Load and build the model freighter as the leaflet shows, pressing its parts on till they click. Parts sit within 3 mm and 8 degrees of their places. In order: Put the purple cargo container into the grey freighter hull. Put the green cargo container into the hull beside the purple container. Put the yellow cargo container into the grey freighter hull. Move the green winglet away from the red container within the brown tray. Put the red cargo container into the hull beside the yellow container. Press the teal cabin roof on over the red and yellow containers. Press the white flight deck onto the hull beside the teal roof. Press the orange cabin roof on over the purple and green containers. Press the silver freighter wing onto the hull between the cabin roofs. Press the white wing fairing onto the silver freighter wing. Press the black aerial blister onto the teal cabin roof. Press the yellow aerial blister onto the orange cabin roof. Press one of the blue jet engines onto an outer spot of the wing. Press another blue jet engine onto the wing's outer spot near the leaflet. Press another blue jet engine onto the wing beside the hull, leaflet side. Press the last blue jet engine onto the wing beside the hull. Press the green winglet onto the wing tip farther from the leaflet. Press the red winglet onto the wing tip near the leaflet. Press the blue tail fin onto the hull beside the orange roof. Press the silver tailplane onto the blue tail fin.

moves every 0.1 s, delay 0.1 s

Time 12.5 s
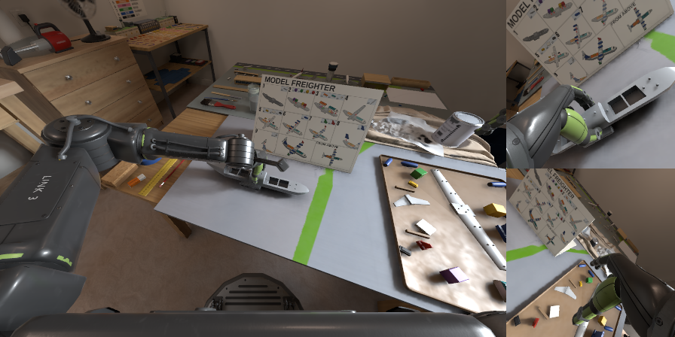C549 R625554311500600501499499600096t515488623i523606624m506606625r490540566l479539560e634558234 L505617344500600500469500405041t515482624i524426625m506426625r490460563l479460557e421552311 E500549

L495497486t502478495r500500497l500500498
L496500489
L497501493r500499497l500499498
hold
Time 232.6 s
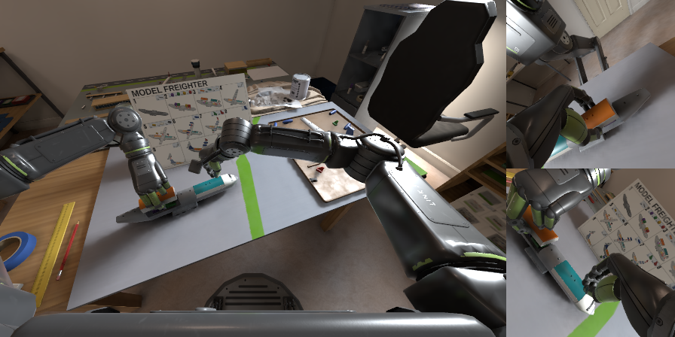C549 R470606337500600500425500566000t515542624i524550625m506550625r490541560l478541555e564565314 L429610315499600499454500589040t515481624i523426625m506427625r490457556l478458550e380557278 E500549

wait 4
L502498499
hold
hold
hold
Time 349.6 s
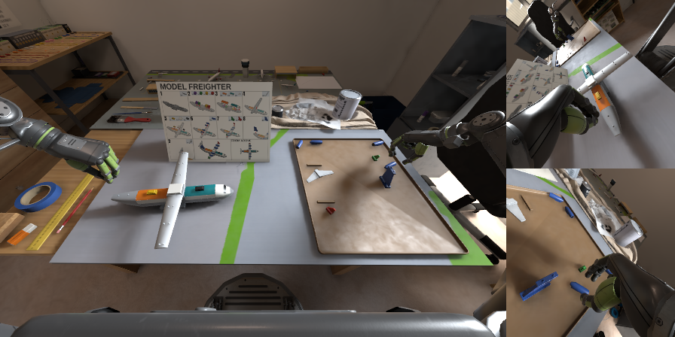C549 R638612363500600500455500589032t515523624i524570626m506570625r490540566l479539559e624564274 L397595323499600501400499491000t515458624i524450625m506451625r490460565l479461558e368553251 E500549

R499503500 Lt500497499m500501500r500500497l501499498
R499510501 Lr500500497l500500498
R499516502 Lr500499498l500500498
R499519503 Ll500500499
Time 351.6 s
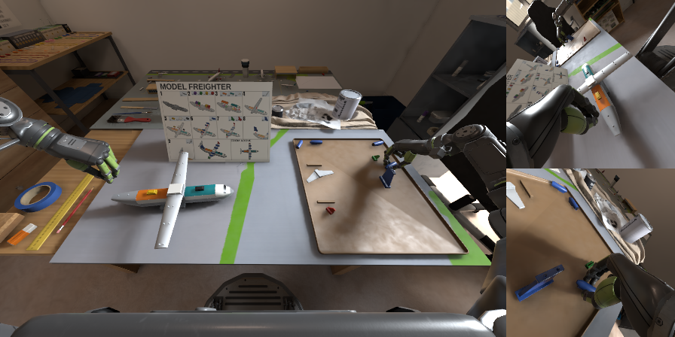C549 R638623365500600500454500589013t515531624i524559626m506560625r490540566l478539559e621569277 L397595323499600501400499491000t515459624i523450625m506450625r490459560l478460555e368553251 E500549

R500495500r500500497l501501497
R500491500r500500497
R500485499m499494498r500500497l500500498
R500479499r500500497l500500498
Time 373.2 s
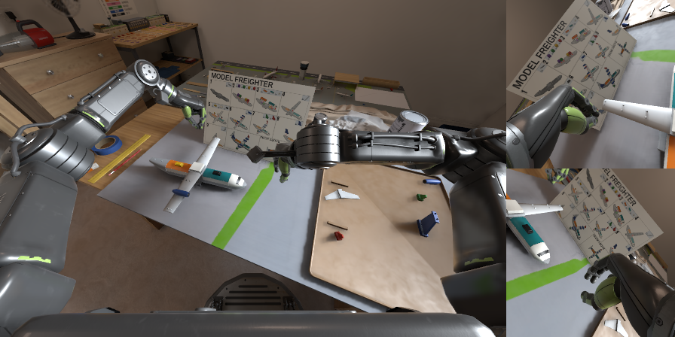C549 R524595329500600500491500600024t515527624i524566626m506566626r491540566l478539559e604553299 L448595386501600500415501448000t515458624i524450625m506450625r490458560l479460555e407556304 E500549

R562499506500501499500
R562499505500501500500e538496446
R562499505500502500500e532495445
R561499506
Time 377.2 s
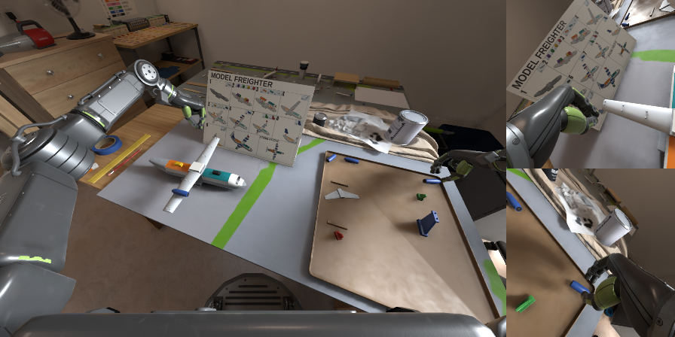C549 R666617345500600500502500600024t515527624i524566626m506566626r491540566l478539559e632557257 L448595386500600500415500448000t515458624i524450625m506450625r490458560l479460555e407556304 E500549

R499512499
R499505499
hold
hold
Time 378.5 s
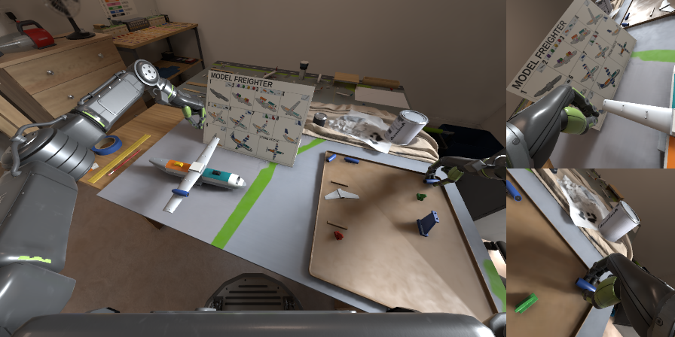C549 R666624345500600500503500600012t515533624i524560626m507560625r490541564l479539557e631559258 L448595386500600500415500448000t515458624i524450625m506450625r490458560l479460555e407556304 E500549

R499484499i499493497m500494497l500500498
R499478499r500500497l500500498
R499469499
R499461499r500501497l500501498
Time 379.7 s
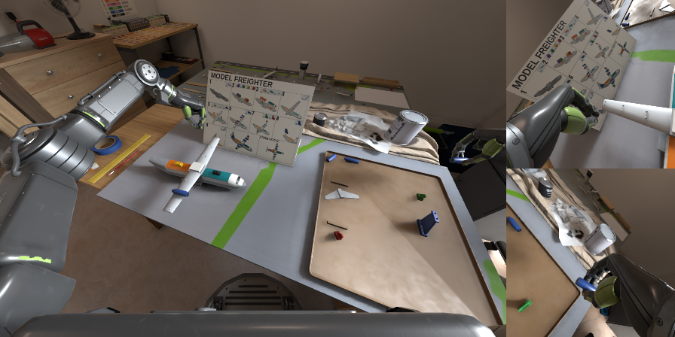C549 R666595345500600500503500600012t515533624i524560625m506560625r490542556l478542551e632552255 L448595386500600500415500448000t515458624i524450625m506450625r490458560l479460555e407556304 E500549

hold
R490498500500495500500
R480498500500489500500
R470498500500482500500
R461499501500476500500
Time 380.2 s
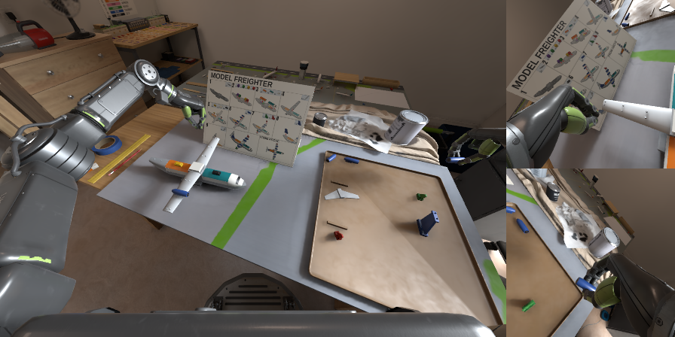C549 R662595345500600500495500600012t515533624i524560625m506560625r490542556l478542551e632552255 L448595386500600500415500448000t515458624i524450625m506450625r490458560l479460555e407556304 E500549

R453499502500471500500e500498502
R448498502500468500500
R446497502500467500500
R446499501500467500500
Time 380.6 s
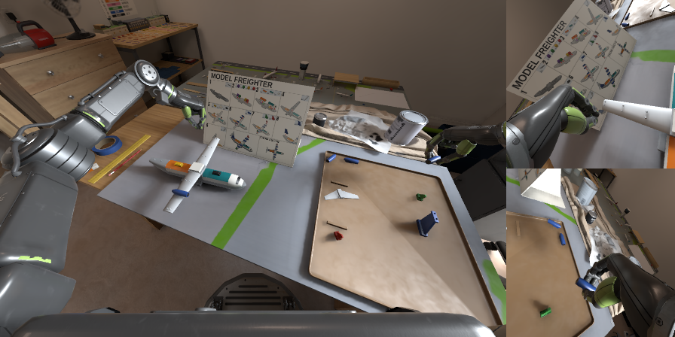C549 R643596346501600500455500589012t515533624i524560625m506560625r490542556l478542551e632552256 L448596386500600500415500448000t515458624i524450625m506450625r490458560l479460555e407556304 E500549

R446499501500467501500
R446498502500466501500
R447498502500466500500e491499526
R446498502500467500500
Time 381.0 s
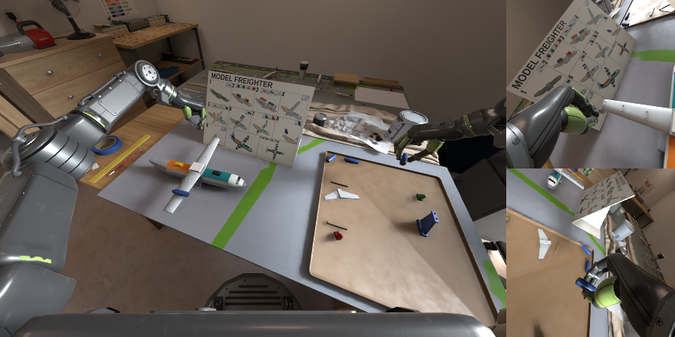C549 R620596347501600501417500555012t515533624i524560625m506560625r490542556l478542551e630554263 L448596386500600500415500448000t515458624i524450625m506450625r490458560l479460555e407556304 E500549

R446498502499467500500
R447499502499467500500
R447499502500467500500
R447498501500468500500
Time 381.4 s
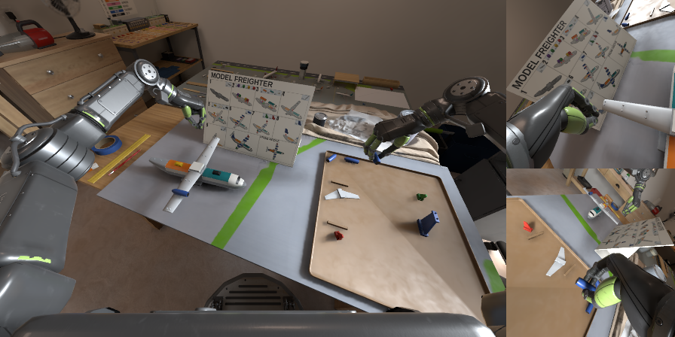C549 R597595348501600501400501507012t515533624i524560625m506560625r490542556l478542551e624554276 L448595386500600500415500448000t515458624i524450625m506450625r490458560l479460555e407556304 E500549

R446498501499467500500e471499538
R446499502499467500500e467497537
R447499502500467499500
R448499501500468499500
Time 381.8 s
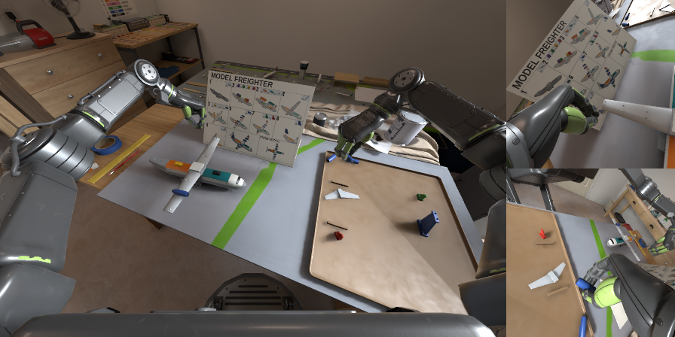C549 R573595349501600501409502458012t515533624i524560625m506560625r490542556l478542551e612554292 L448595386500600500415500448000t515458624i524450625m506450625r490458560l479460555e407556304 E500549

R452498501499471500500
R459498501499475500500
R470499501500481500500
R480499500500487500500
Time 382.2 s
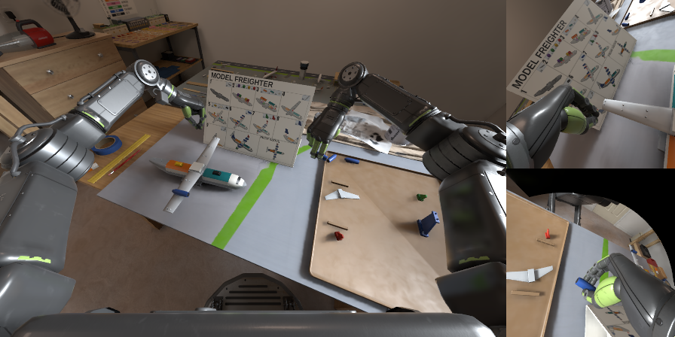C550 R553595350502600501437502423012t515533624i524560625m506560625r490542556l478542551e595554305 L448595386500600500415501448000t515458624i524450625m506450625r490458560l479460555e407556304 E500549

R491499499500494500500e489495506
Re496495503
hold
R500499499
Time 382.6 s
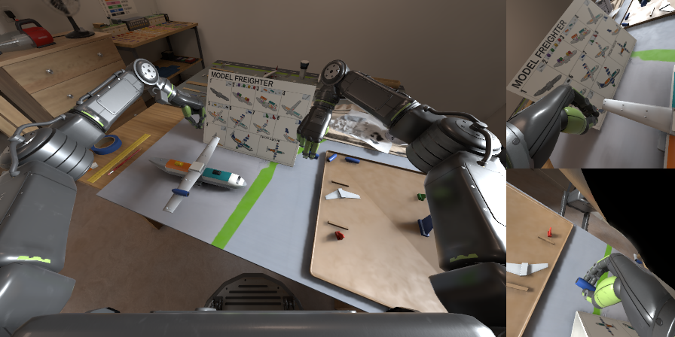C550 R547595350502600501447502415012t515533624i524560625m506560625r490542556l478542551e589552307 L448595386500600500415501448000t515458624i524450625m506450625r490458560l479460555e407556304 E500549

hold
hold
R501499499
R501500499
hold
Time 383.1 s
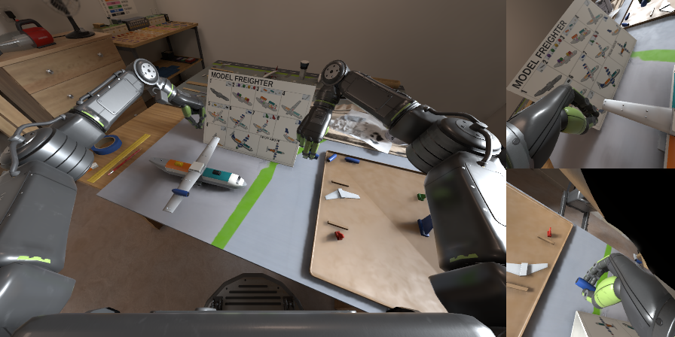C549 R547595350502600501446502416012t515533624i524560625m506560625r490542556l478542551e589552307 L448595386500600500415501448000t515458624i524450625m506450625r490458560l479460555e407556304 E500549

hold
hold
B502503503
B506512511
R499499499 B511524522
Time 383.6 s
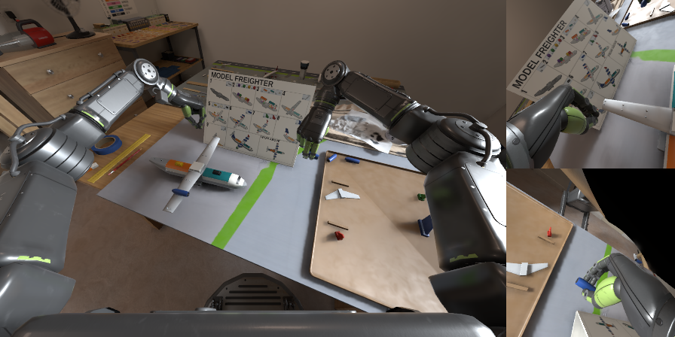C549 R547595350502600501446502416012t515533624i524560625m506560625r490542556l478542551e589552308 L448595386500600500415500448000t515458624i524450625m506450625r490458560l479460555e407556304 E500549

B517536532
B522546540
R497499500500499499500 B524552546
B525555549
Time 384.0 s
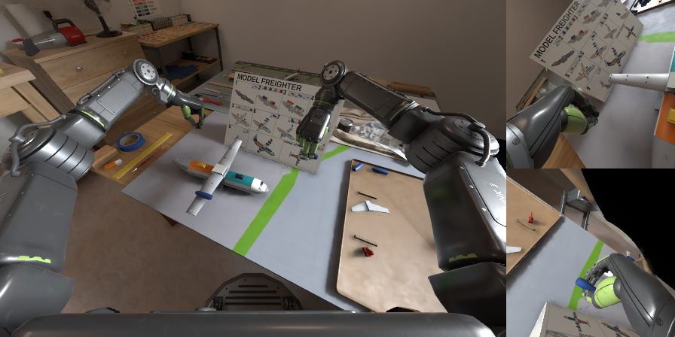C549 R546595350501600501446502416012t515533624i524560625m506560625r490542556l478542551e588552308 L447595387500600500415500448000t515458624i524450625m506450625r490458560l479460555e406556304 E500549

B524553547
B522549543
B519542538
B515531529
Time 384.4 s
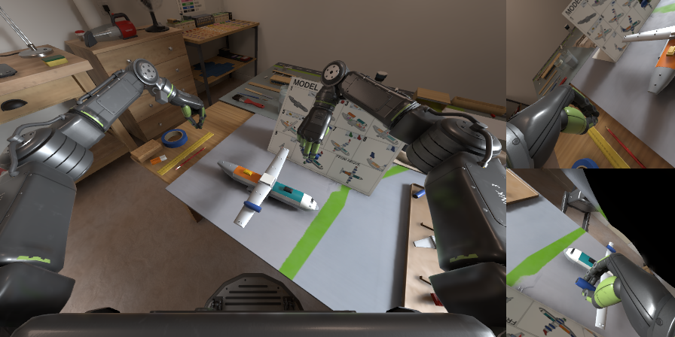C550 R548595350502600501447502415012t515533624i524560625m506560625r490542556l478542551e590552307 L448595386501600500415501448000t515458624i524450625m506450625r490458560l479460555e408555303 E500549

B509519518
B503508507
hold
hold
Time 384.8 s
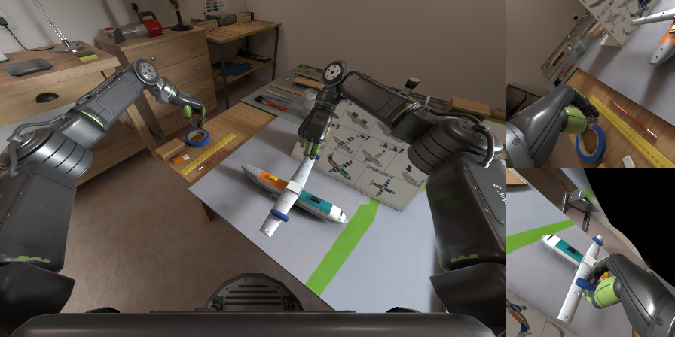C550 R549595349503600501447502415012t515533624i524560625m506560625r490542556l478542551e592552306 L449595386501600500415501448000t515458624i524450625m506450625r490458560l479460555e409555303 E500549

R499499500
hold
hold
hold
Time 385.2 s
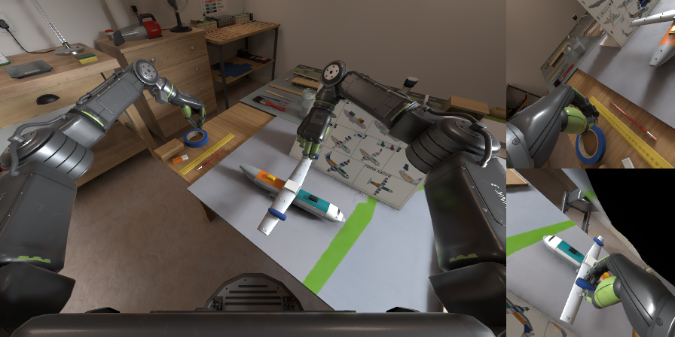C549 R547595350502600501447502415012t515533624i524560625m506560625r490542556l478542551e589552307 L448595386500600500415501448000t515458624i524450625m506450625r490458560l479460555e407556304 E500549

hold
hold
hold
R499508501 L506499490500503500500
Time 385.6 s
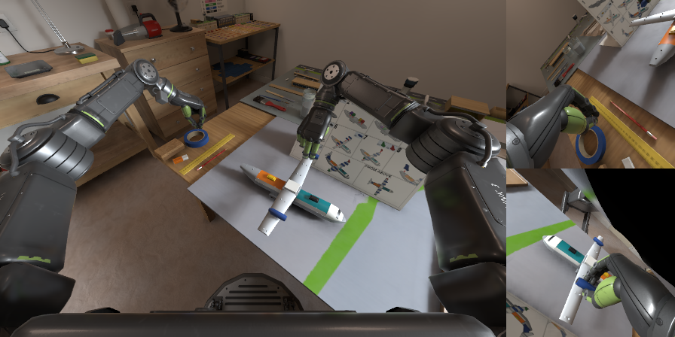C549 R547595350502600501447502415012t515533624i524560625m506560625r490542556l478542551e589552307 L448595386500600500415501448000t515458624i524450625m506450625r490458560l479460555e407556304 E500549

R499517503 L514499480500507500500
R499520502 L522499469500511500500
R500518500 L528499460500514500500
R501511498 L534499452500516500500
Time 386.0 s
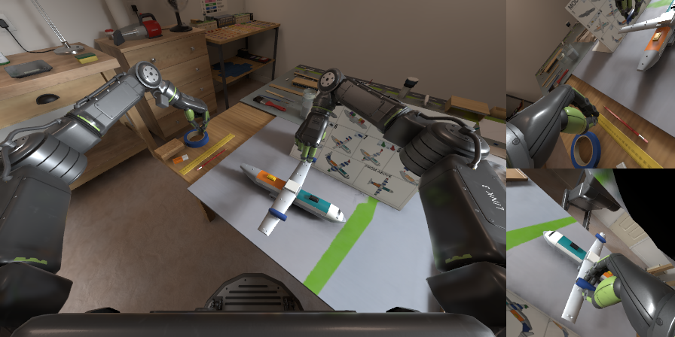C550 R547601351502600501447502415012t515533624i524560625m506560625r490542556l478542551e588555308 L454595378500600501410501456000t515458624i524450625m506450625r490458560l479460555e403557301 E500549

R501502498501500500500 L537499448499518500500e491504493
L538498447499519500500e495502496
L538499447499519500500e499502499
L538500447499519500500e503503502
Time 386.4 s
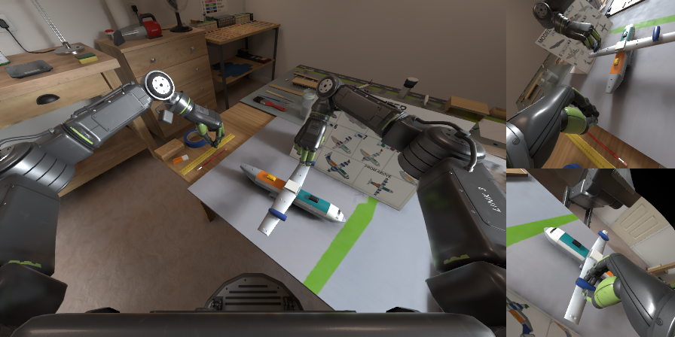C549 R547604351502600502447502415012t515533624i524560625m506560625r490542556l478542551e588557308 L469595357500600501402500481000t515458624i524450625m506450625r490458560l479460555e399559298 E500549

L539500447499519500500e506504504
L539500446499519500500e512504508
L538499446500519500500e514503509
L538499447500519500500e518504511
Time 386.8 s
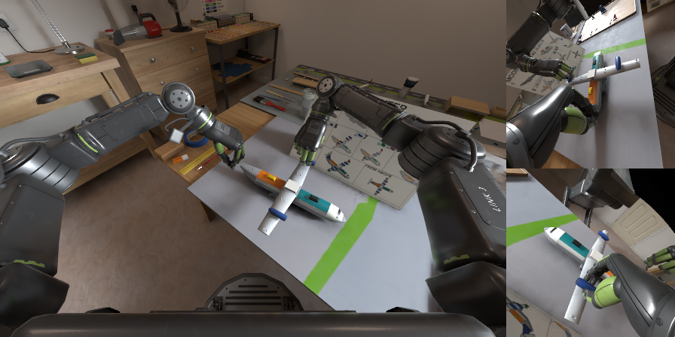C549 R547604351502600501447502415012t515533624i524560625m506560625r490542556l478542551e588557308 L486595334500600501400500510000t515458624i524450625m506450625r490458560l479460555e401560299 E500549

L537499448499519500500e524502514
L537499448499519500500e528502515
L536500450499518499500e532502515
L529508459499514499500
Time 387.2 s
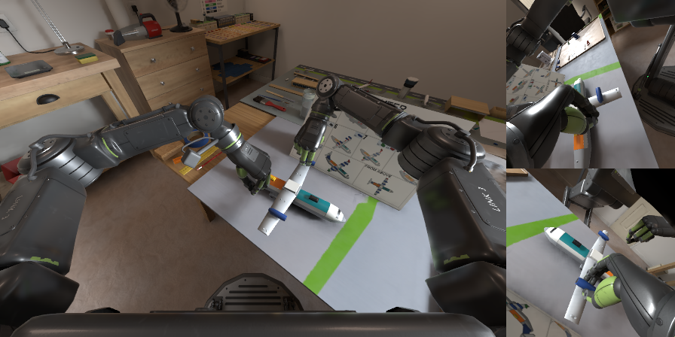C549 R547604351502600502447502415012t515533624i524560625m506560625r490542556l478542551e588557308 L503595312499600501408499538000t515458624i524450625m506450625r490458560l479460555e411561305 E500549

L520516470500510500500
Rt500512496i499494498r499501499 L510519484500506500500
L503519495
L499511499
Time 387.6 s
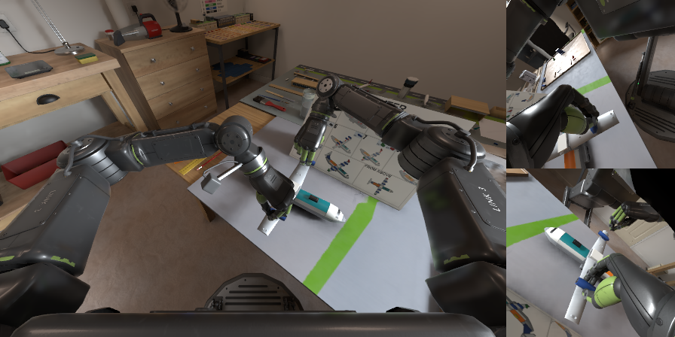C549 R547604351502600502447502415012t515533624i524560625m506560625r490542556l478542551e588557308 L512601298499600500415499553000t515458624i524450625m506450625r490458560l479460555e420564309 E500549

L499503499
R499499499
hold
hold
hold
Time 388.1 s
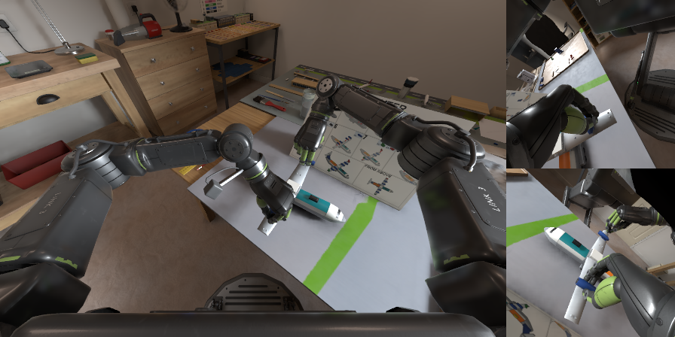C549 R547604351502600502447502415012t514533624i524560625m506560625r489543556l478542551e588557308 L512604298500600500415500553000t515458624i524450625m506450625r490458560l479460555e420566308 E500549

hold
hold
hold
L498499500
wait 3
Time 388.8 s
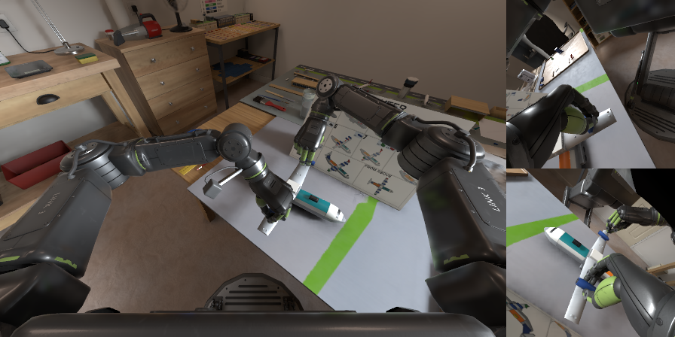C549 R547604351502600502447502415012t514533624i524560625m506560625r489543556l478542551e588557308 L512604298500600500415500553000t515458624i524450625m506450625r490458560l479460555e419566308 E500549

R503501499499501499500 L499500499
R505502499
R504502499500501499500 L499499499
R501500499t502512496
hold
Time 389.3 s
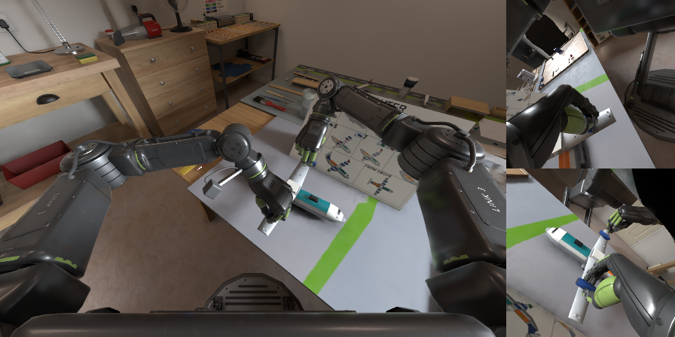C549 R549605351503600501446502416012t514533624i524560625m506560625r489543556l478542551e588557308 L512604298500600500415500553000t515458624i524450625m506450625r490458560l479460555e419567308 E500549

hold
hold
hold
R499499499499500500500 L500502498
L500506498
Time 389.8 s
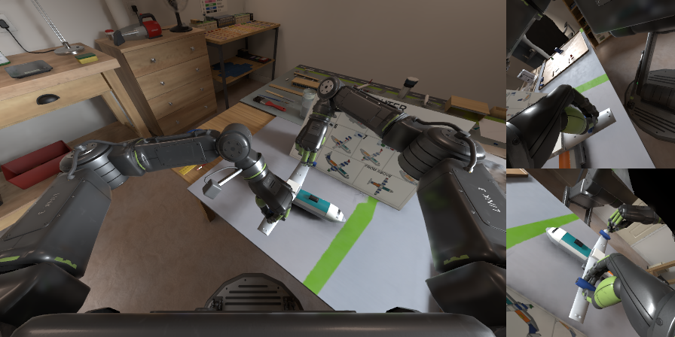C549 R549605351503600501446503416012t515533624i524560625m506560625r489543556l478542551e588557308 L512604298500600500415500553000t515458624i524450625m506450625r490458560l479460555e419566308 E500549

R498500499 L500507498
R498501499500499500500 L500506499
R498502499 L500506499
R498501498 L499506499
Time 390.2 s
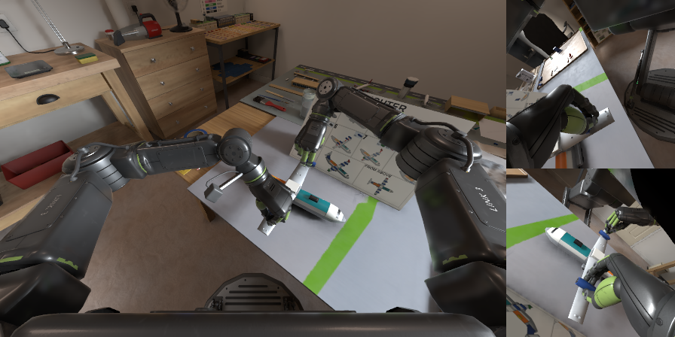C549 R548606351503600500446502416012t515533624i524560625m506560625r489543556l478542551e587557308 L512607298500600500415500553000t515458624i524450625m506450625r490458560l479460555e419568308 E500549

R498501498 L499504499
R498501499
R498501499
R499501499
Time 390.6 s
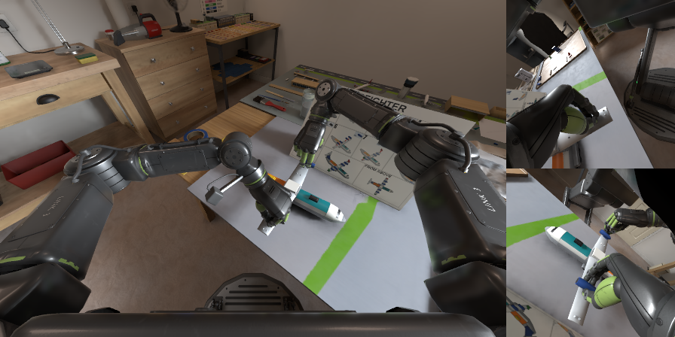C549 R548607351503600500447502416012t515533624i524560625m506560625r489543556l478542551e587558308 L512609298500600500415500553000t515458624i524450625m506450625r490458560l479460555e419569307 E500549

hold
R500500499
hold
hold
hold
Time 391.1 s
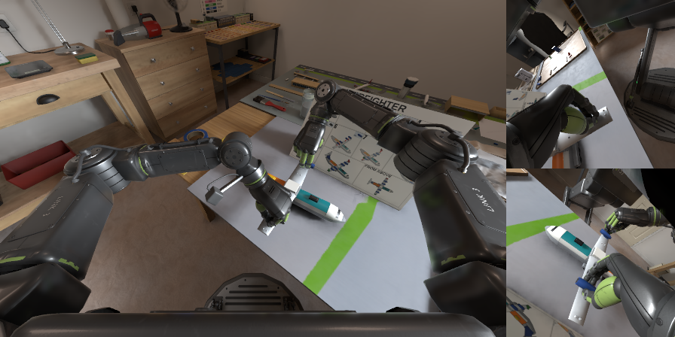C549 R548607351503600500447502415013t515532624i524560625m507560625r489543556l478542551e587558308 L512609298500600500415500553000t515458624i524450625m506450625r490458560l479460555e419569307 E500549

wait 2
Rt500506498i500497499m500497499
Rt501500500i500499500m500499500
Rt500498500i500502500m500502500
Rt500496500i500504500m500505500
Rt500496500i500505500m500505500
Ri500505500m500504500r500500501
Rt500499500r500499502l500499501
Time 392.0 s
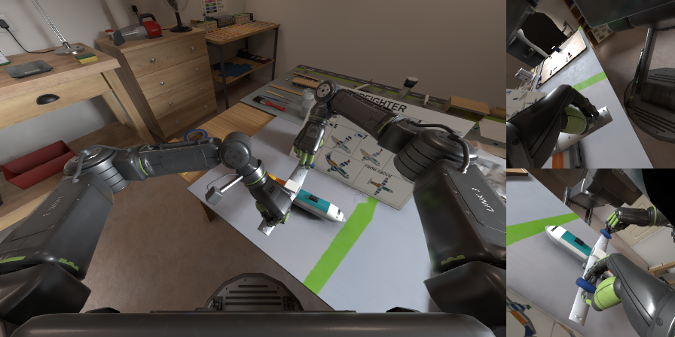C549 R548608351503600500447502415022t515528624i524565625m507565625r489543556l478542551e587558308 L512609298500600500415500553000t515458624i524450625m506450625r490458560l479460555e419569307 E500549

Rm500502500r500498506l501498505
R499495499r500499504l501499504
R499490500l501498504
R498488501501500501500r501498503l501498503
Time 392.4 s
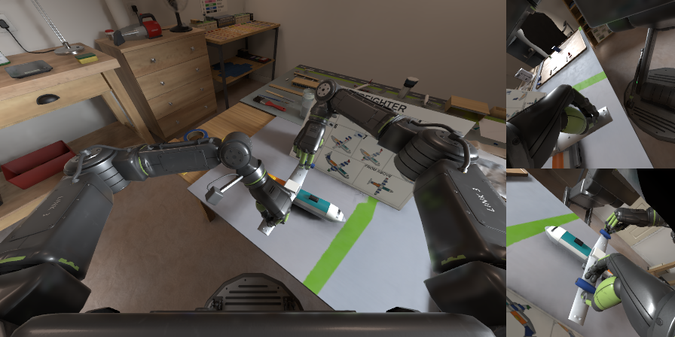C549 R547607351503600500447502415025t515527624i524567625m507567625r490541561l478540555e587558308 L512609298500600500415500553000t515458624i524450625m506450625r490458560l479460555e419569307 E500549

R496488502501500502500r501498504
R497491501500500502500r500499503l500500502
R498495500
Rr500501501
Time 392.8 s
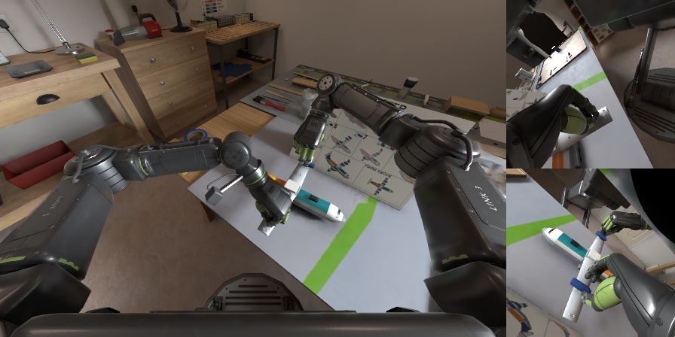C549 R547603352501600500446501416025t515527624i524567625m507567625r490539564l479538558e587557309 L512609298500600500415500553000t515458624i524450625m506450625r490458560l479460555e419569307 E500549

Rr500501501l500501501
Rt500504500i500495500m500496500r500501501
hold
Ri500495500m500495500
Rt500503500i500495500m500495500
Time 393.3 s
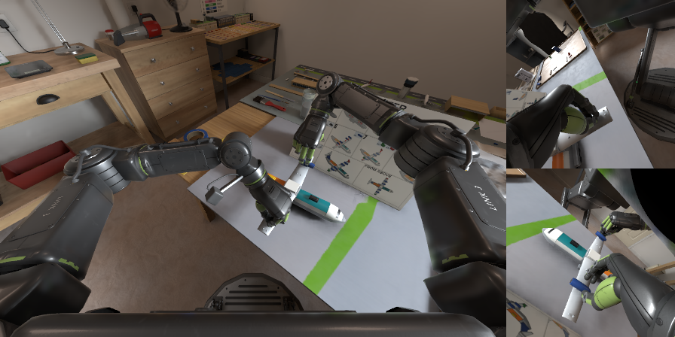C549 R546603352501600500447501416019t515530624i524563626m507564625r490540566l478539559e586556309 L512609298500600500415500553000t515458624i524450625m506450625r490458560l479460555e419569307 E500549

Ri500495500m500495500
Rt500503500i500494500m500495500
Rt500503500i500494500m500495500
Rt500503500i500494500m500495500
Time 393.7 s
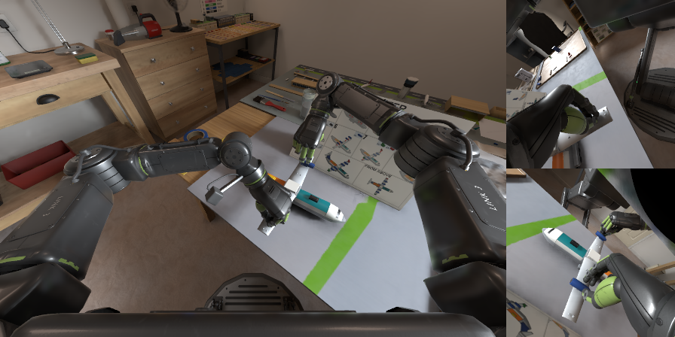C549 R546603352501600500447501416009t515533624i524557626m507558625r490540566l478539559e586556309 L512609298500600500415500553000t515458624i524450625m506450625r490458560l479460555e419569307 E500549

Rt500503500i500495499m500495500
Rt500504500m500496500
hold
Rt500504500
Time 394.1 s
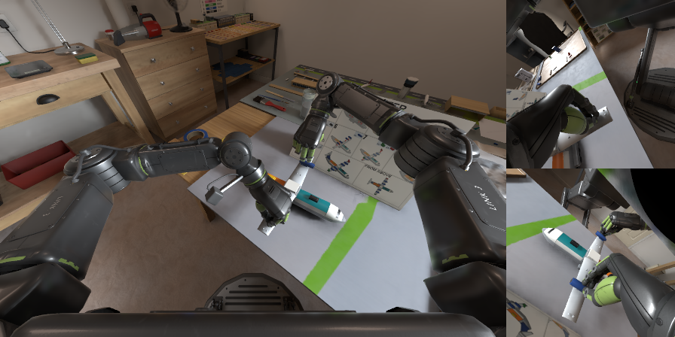C549 R546603352501600500447501416000t515537624i524550625m507552625r490540566l478539559e586556309 L512609298500600500415500553000t515458624i524450625m506450625r490458560l479460555e419569307 E500549

R499500499t500504500
R499502499t500504500 L500501499
R500504499t500502499i499499500m500498499
R500503499t500507497i499496499m499495498r500500499l501500499e500499499 L500501499
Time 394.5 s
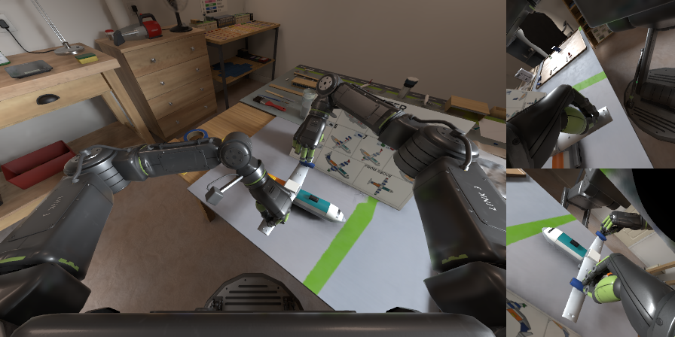C549 R546603352501600500446501416000t515540624i524551625m507551625r490540566l478539559e586557309 L512609298500600500415500553000t515458624i524450625m506450625r490458560l479460555e419569307 E500549

R500503499t500507497r500500497l501500497e499498501 L500503500t501491497i499505498m499504498
R500505499t500503499i499498499m500498499 L500505500t501485494i498508497m499507496r500500499l500500499
R500508500m500499500r500500497l500500497 L500507500t501484494m499507496r500499497l500500498
R501510501r500500497l500501498 L500509499
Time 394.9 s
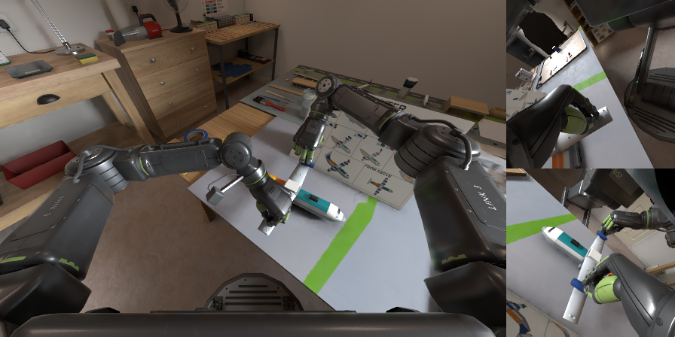C549 R546604352501600500447501415000t515541624i524550625m506549624r490540563l479539557e587556309 L512609299500600500415500553000t515458624i524451625m506451624r490458560l479460555e420570308 E500549

R501513501t501507498i499497499m500498500r500501498 L499511500r500499497l500499498
R501516501 L499514500
R501517501 L499515500t502485494l500499499
hold
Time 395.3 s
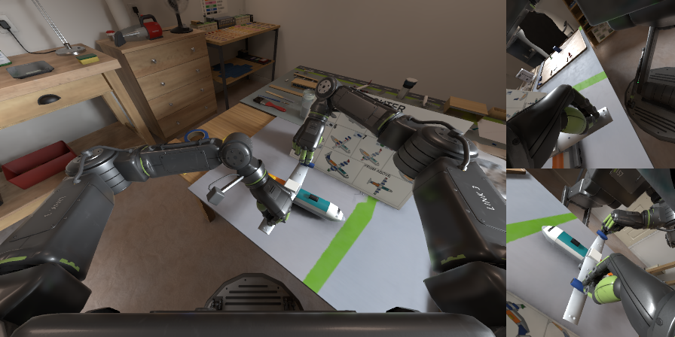C549 R546605353500600501447501415000t515540624i523550625m506548623r490541561l479540555e587557310 L513609299501600501415500553000t515457624i524452625m505452624r490457557l478459552e420570309 E500549

R502514502 L499513500
R502508502 L499509500
R502501502t500505498i500499499m500499501r500500501l500500501 L499503500
R501494501t500500499i500503500m500504501r500500502l500500502 L499497500
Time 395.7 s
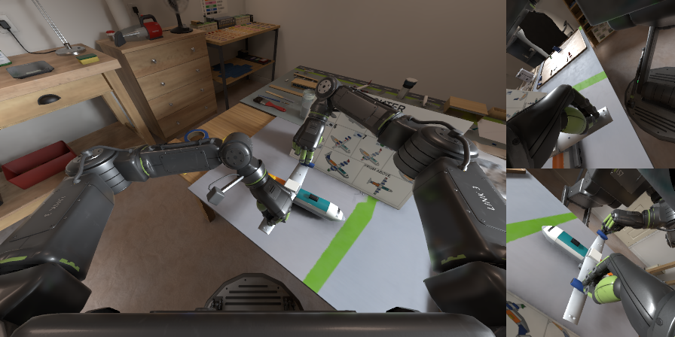C549 R546605353500600501447501415000t515541624i523550625m506549623r490541561l479540555e587557310 L513609299500600501415500553000t515457624i524451625m505452624r490457557l478458552e420570308 E500549

R501487500500500500500t500493500i501509500m500510501r500499504 L499494499r500500499l500500499
R500480499t500492501i501510501m500511501r500499504l500500502 L500494498
R499481498t500493501i500508501r500500502l500500502 Li497507497
R499487498i500503500r500500502
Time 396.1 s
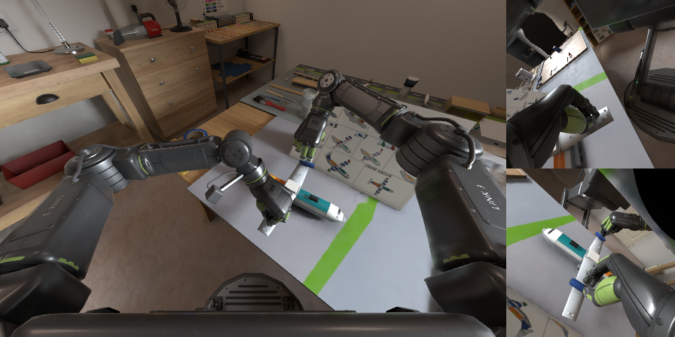C549 R546600352500600501447501415007t515536624i524558625m506558625r490540565l479540557e586555308 L512608298499600500415500553000t515456623i524451625m505452624r490457556l478458551e419569307 E500549

R499493499 L499499500
Rl500499501
hold
Lt501494498i499504498m500502499r499499498l500499499
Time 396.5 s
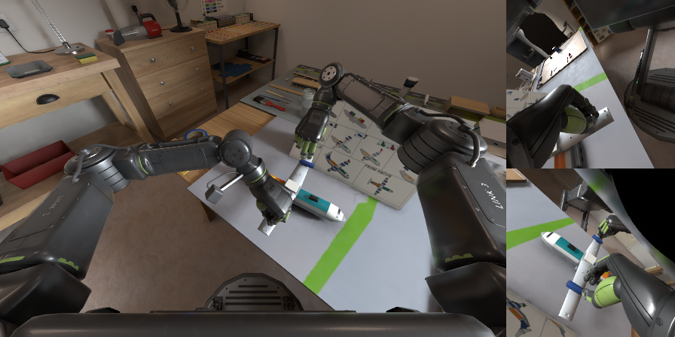C549 R546597352500600501447501415013t515533624i524561625m506561626r490540566l478539559e586554309 L512608298500600500415500553000t515456623i523450625m505452624r490457556l478458551e419569307 E500549

Lt500500499i500501499m500499500r500499500l501500500
Lr500501502l501501502
Lr500502504l501502503
Ll501501503
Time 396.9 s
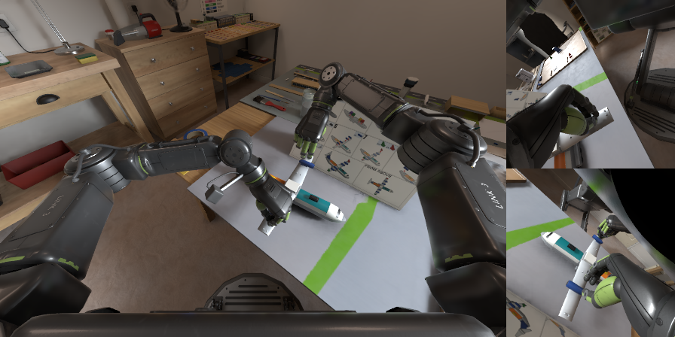C549 R546597352500600501447501415013t515533624i524561625m506561626r490540566l478539559e586554309 L512608298500600500415500553000t515458623i524450625m505450624r490457557l478459551e419569307 E500549

Lr500501502
R499496498500503500500 L500494499r500500502l500500501
R498492496500507500500 L500484499l500500501
R497491493500514500500e516496493 L493474499e494484501
